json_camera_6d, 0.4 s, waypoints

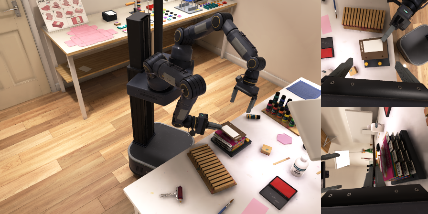R 317 109 1372, 98 18 -2, -14 82 55, 4. L 412 -9 1308, -22 89 40, -45 -45 77, 110. Base. Camera 1826, 0 -77 -64
{"right": {"position": [0.317, 0.109, 1.372], "rotation": [-0.119, 0.539, -0.834, -0.140, 0.823, 0.551], "gripper": 0.004}, "left": {"position": [0.412, -0.009, 1.308], "rotation": [-0.867, 0.012, -0.497, -0.448, -0.455, 0.770], "gripper": 0.110}, "base": [0.000, 0.000, 0.000]}

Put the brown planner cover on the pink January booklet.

{"right": {"position": [0.318, 0.124, 1.384], "rotation": [-0.119, 0.538, -0.835, -0.140, 0.823, 0.550], "gripper": 0.000}, "left": {"position": [0.412, -0.009, 1.308], "rotation": [-0.868, 0.012, -0.497, -0.448, -0.454, 0.771], "gripper": 0.110}, "base": [0.000, 0.000, 0.000]}
